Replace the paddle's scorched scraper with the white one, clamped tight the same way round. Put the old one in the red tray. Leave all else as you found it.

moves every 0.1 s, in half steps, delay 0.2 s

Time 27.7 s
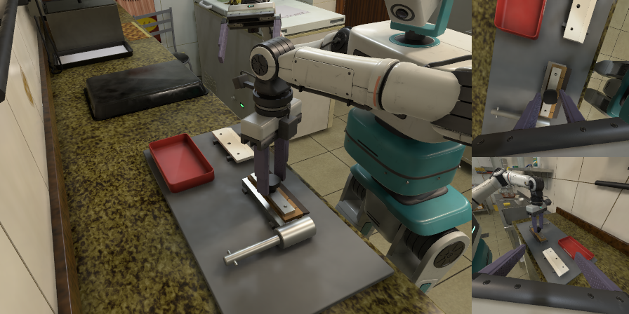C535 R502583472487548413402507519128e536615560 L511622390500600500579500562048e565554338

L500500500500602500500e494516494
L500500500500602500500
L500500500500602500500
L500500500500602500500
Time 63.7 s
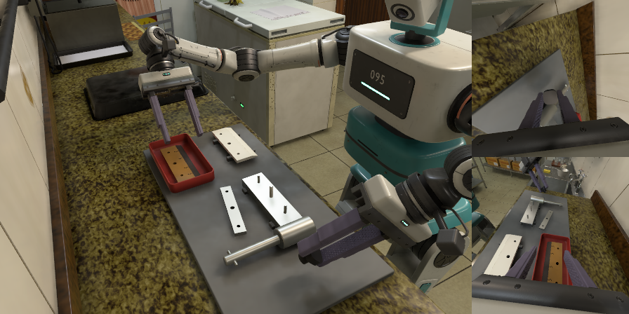C535 R465615433528567432410495458078e502604515 L522622345426567508432427489036e641590312

R575502559497498502500
R570504554
R562502548500498500500
R546502536
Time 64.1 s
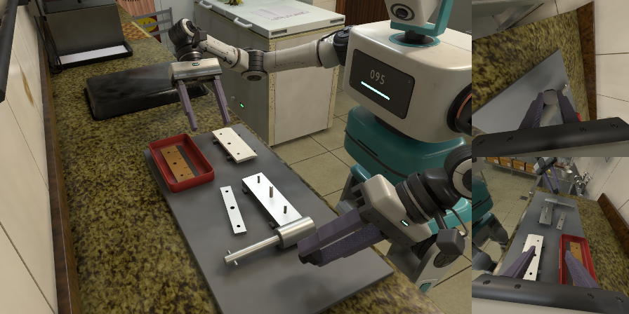C535 R481615445526567431410492458078e511611534 L522622345426567508432427489036e641590312

R530502524500498500500
R516502512
hold
hold
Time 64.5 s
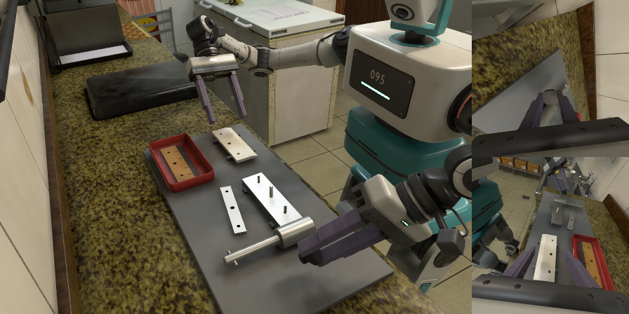C535 R489616451526568431410491457078e516612542 L522622345426567508432427489036e641590312

hold
hold
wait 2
R504514491
R508528482
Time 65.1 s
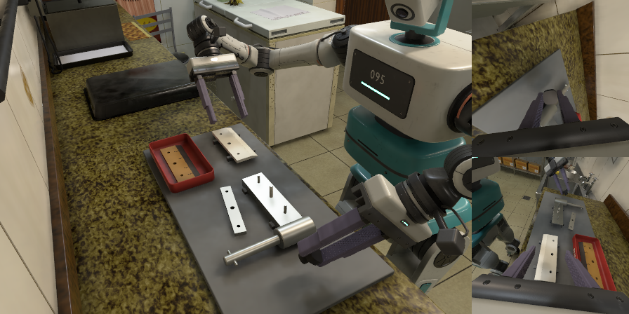C535 R489616451526568431410491457078e516612541 L522622345426567508432427489036e641590312

R510538478498498501500
R511540475
R510536481
R506530487
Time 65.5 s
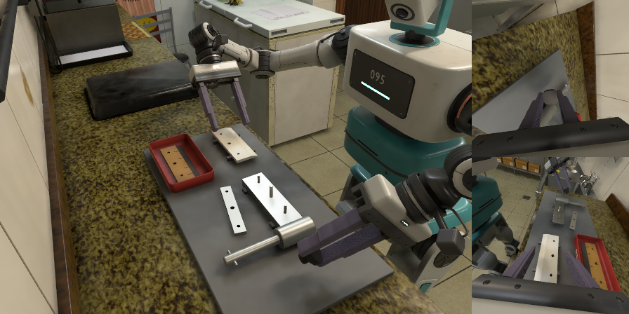C535 R490622447527567431410491456078e517615541 L522622345426567508432427489036e641590312

R502524492
R500520496
R501510497
hold
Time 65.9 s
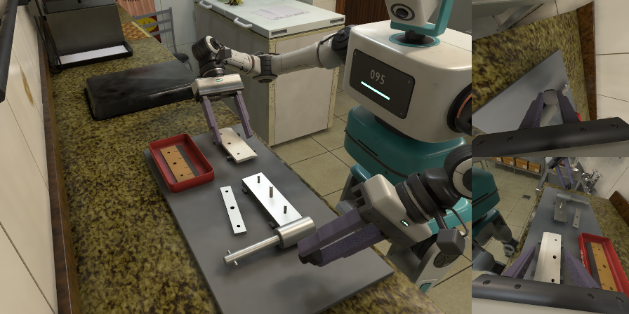C535 R492629444527567431410491456078e518618541 L522622345426567508432427489036e641590312

hold
R498500501500500500460
R498500501500500500460
R500500500500500500460
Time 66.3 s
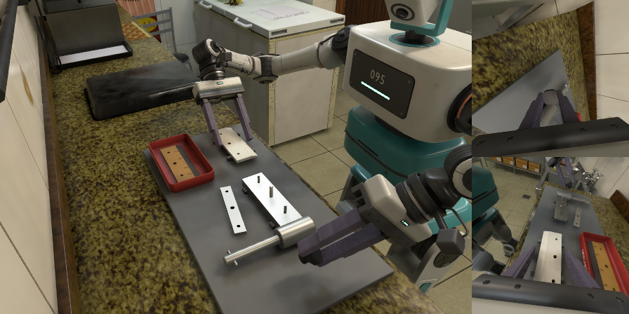C535 R492629444527567431410491456078e518618541 L522622345426567508432427489036e641590312

hold
R500500500500500500460
R501500502500500500460
R501500502500500500490
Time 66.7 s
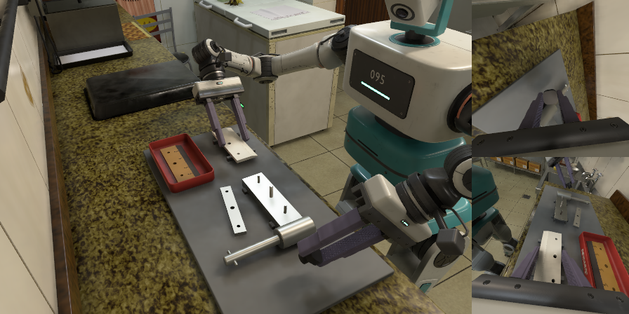C535 R492629444527567431411491456058e518618541 L522622345426567508432427489036e641590312

R500500500500500500490
R500500500500500500490
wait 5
R500486500
R499470498
R501452495
R506440487
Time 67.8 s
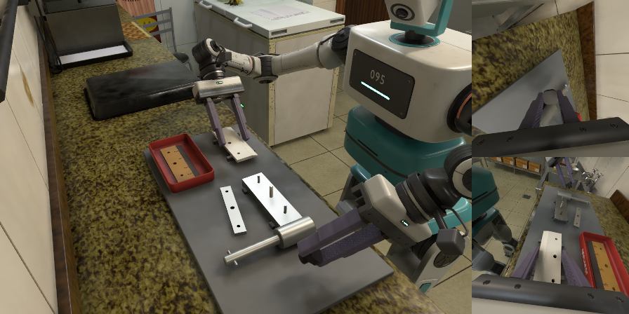C535 R492628444527567431410491456058e518618541 L522622345426567508432427489036e641590312

R519450457
R534472426499500498500
R540488408 L500500500501500502500
R540494404 L500500500
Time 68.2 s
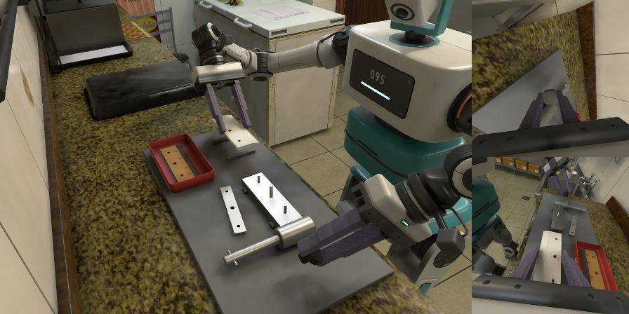C535 R495617437527567431410491456058e511614533 L522622345426567508432427489036e640590312

R541496406
R541496406
R541498406
R541498406
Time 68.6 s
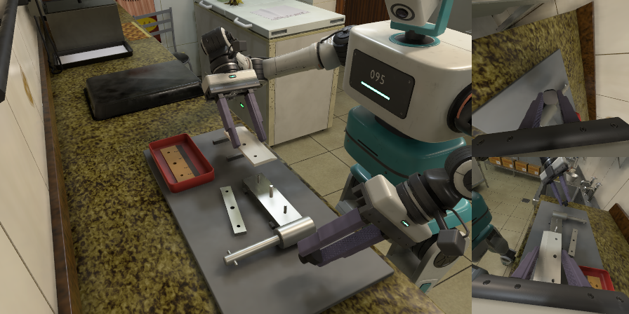C535 R503616416527567431410491456058e506614518 L522622345426567508433427489036e641591312

R537498412
R533500421
R523510448
R512518472
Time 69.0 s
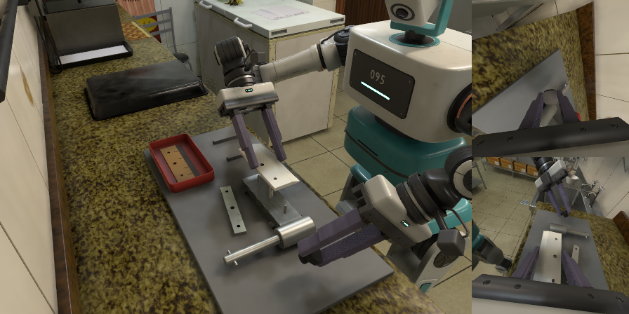C535 R511615398527567431410491456058e503613505 L522622345426567508433427489036e641591312

R504514491
hold
hold
hold
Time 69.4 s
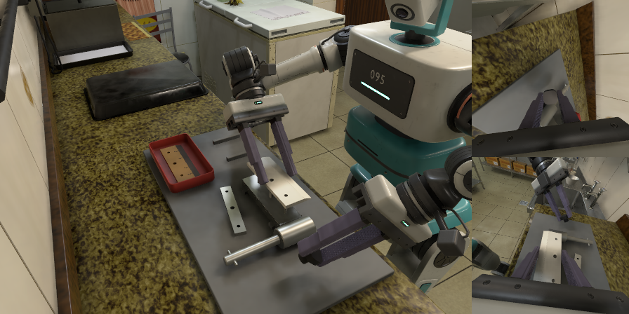C535 R515618390527567431410491457058e504614499 L522622345426567508433427489036e641591312

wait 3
R500502500501500502500
R500504500
R500506500501500502500
R500510500
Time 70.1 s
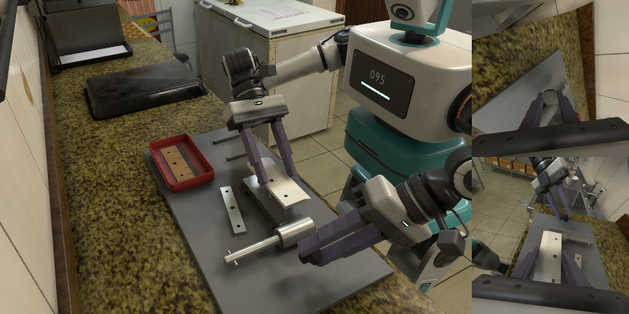C535 R515618390527567431410491457058e504614499 L522622345426567508433427489036e641591312

R500510500e503512498
R500508500
R500508500
R500510500
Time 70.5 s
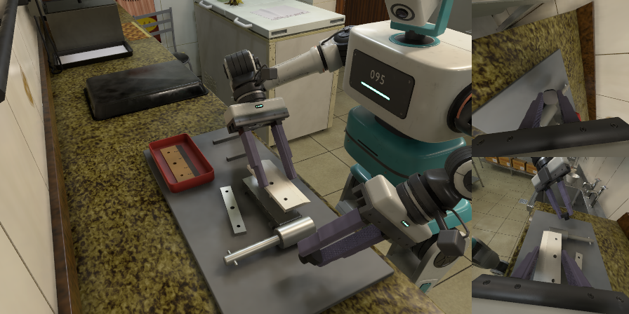C535 R515621390526568431410490457058e504616499 L522622345426567508433427489036e641591312

R500510500
R500510500
R500510500
R500508500
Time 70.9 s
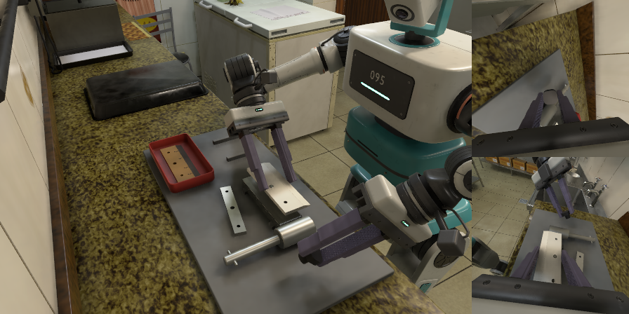C535 R515623390526568431411490456058e505617500 L522622345426567508433427489036e641591312

R500508500
R500510500
R500510500
R500508500
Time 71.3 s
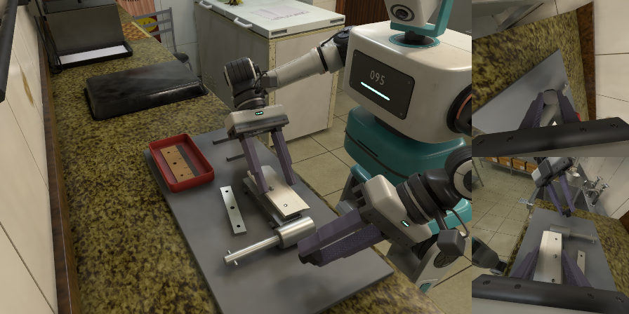C535 R515625390526568431410490456058e505618500 L522622345426567508433427489036e641591312

R500508500
R500510500
R500508500
hold
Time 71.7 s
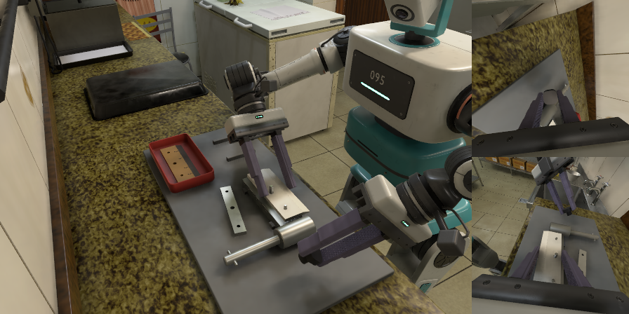C535 R515627390526568431410490457058e506619501 L522622345426567508433427489036e641591312

hold
R500502500500500500517
hold
hold
hold
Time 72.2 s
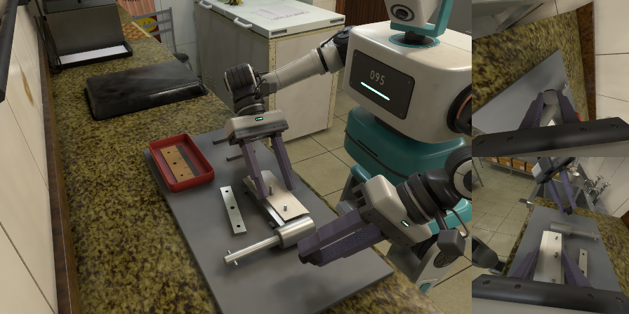C535 R515627390526567431410490457058e506620501 L522622345426567508433427489036e641591312

hold
hold
R500484500
R500466500
R501454502
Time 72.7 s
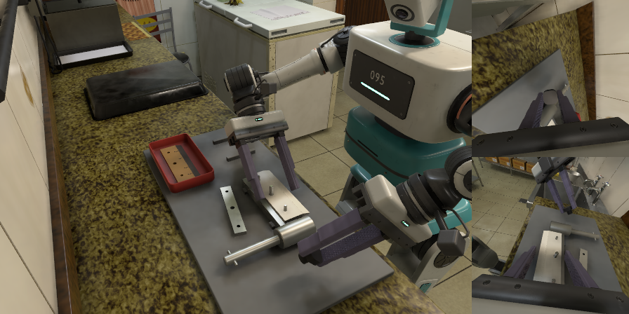C535 R515627390526567431410490457075e505619501 L522622345426567508433427489036e641591312

R497452502500500500472
R478458501501506497500
R456470500501510495500
R436492500503516494500
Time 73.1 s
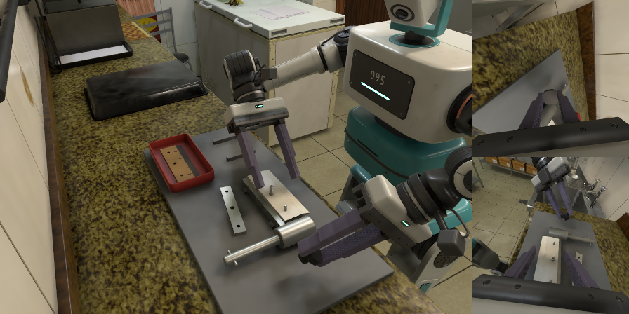C535 R514619390526567431410490457075e504615499 L522622345426567508433427489036e641591312

R422508501502520492500
R423514502502520492500
R432514502501516495500
R450510501501512497500
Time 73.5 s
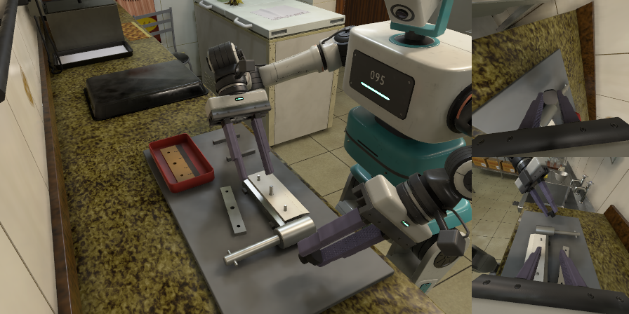C535 R499616390521567429405497469047e502611499 L522622345426567508433427489036e641591312

R468506500501508497500
R484502500502506499500
R496500500
hold
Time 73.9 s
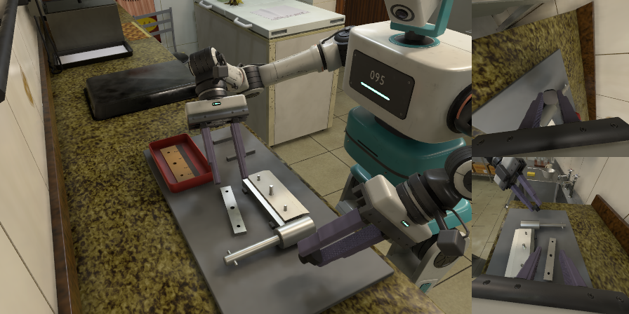C535 R490618391518567428403500476047e502611499 L522622345426567508433427489036e641591312

hold
hold
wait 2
R502514492
R503530482
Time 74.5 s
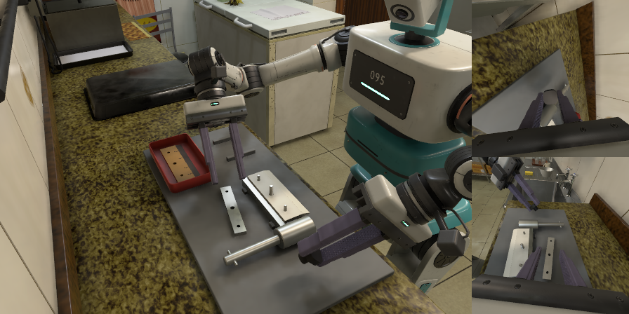C535 R489618391517568428403500477047e502610499 L522622345426567508433427489036e641591312

R504540475497500499500
R506542474
R505536481
R503528489
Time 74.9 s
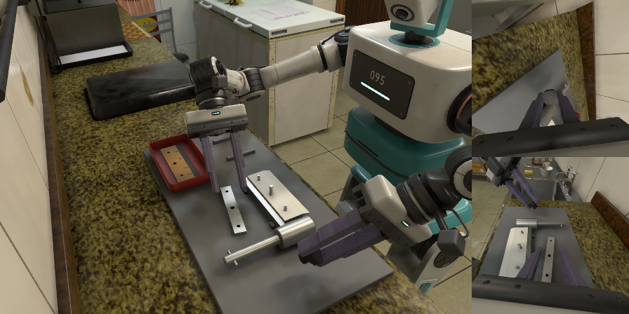C535 R490625386517567428403500477047e504614497 L522622345426567508433427489036e641591312

R501522493
R501520495
R501512497
hold
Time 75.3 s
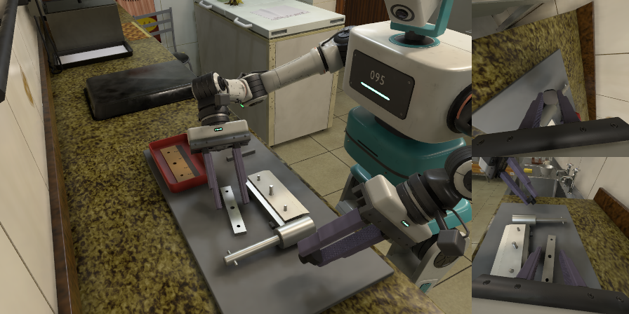C535 R490631384517567428403500477047e504616496 L522622345426567508433427489036e641591312

hold
R500500500500500500460
R500500500500500500460
R500500500500500500460
hold
R500500500500500500461
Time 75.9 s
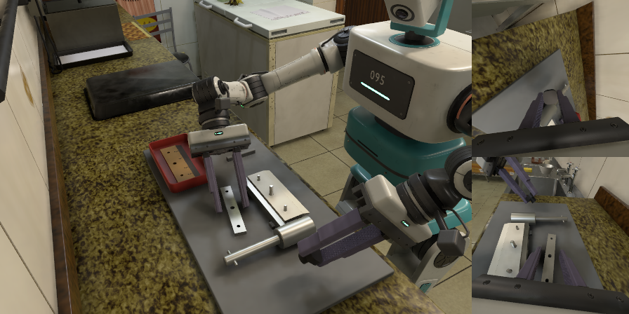C535 R490632384517567428403500477047e505617496 L522622345426567508433427489036e641591312

hold
hold
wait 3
R500486500
R500470500
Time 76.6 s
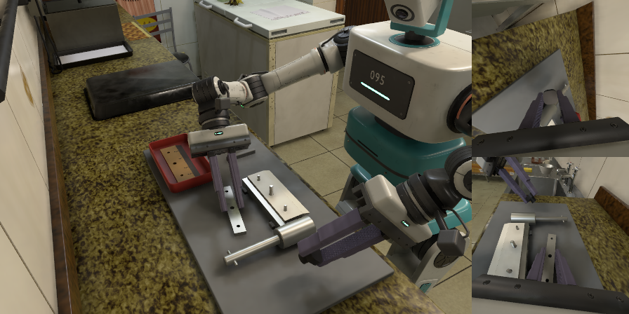C535 R490632384517567428403500477024e505617496 L522622345426567508433427489036e641591312

R502452499
R503440501500498500500e491472484
R516440504500494500500
R536450507500490500500
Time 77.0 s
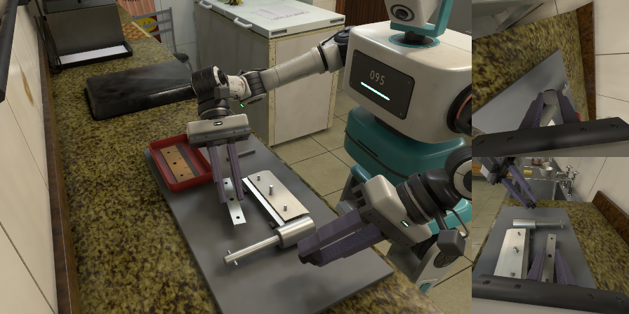C535 R490624384517567428403500477024e504614495 L522622345426567508433427489036e641591312

R560470512500484500500
R574486517499478498500
R572498517499478498500
R561502514500482500500
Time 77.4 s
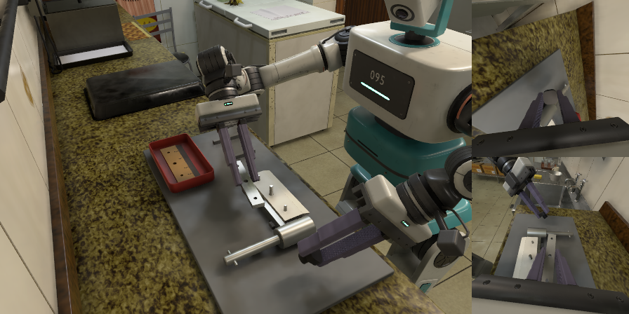C535 R500615386524567430405500468024e502610494 L522622345426567508433427489036e641591312

R537510509502488499500
R516518504
R505514501499498498500
hold
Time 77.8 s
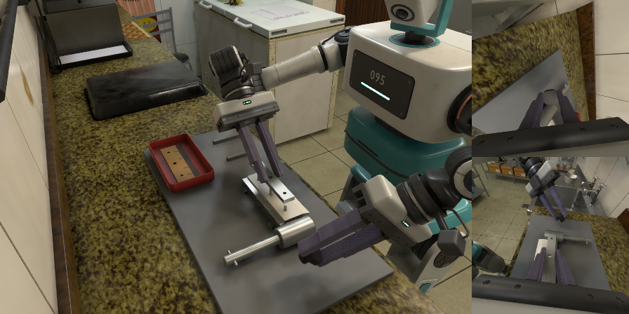C535 R512617388532567433410501457024e503613495 L522622345426567508433427489036e641591312

hold
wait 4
R500500500
R500504500
R500508500
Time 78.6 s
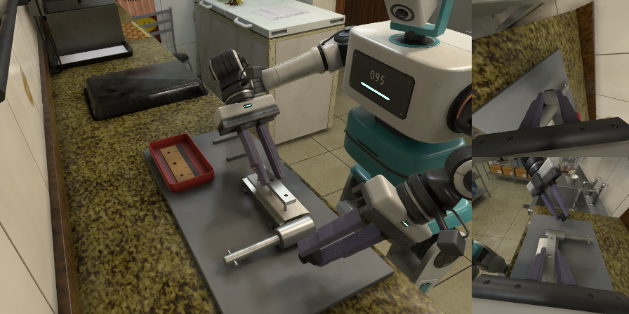C535 R512618388533567433410501457024e503613495 L522622345426567508433427489036e641591312

R500510500
R500510500
R500510500
R500510500
